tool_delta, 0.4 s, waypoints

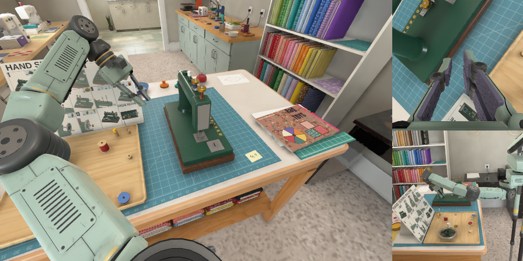R -192 316 505, 56 82 -11, -55 27 -79, 18. Base. Head -17 43. Camera 482, 0 68 73, 100 0 0

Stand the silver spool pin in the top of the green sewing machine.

R442554500469462533499 B500500500
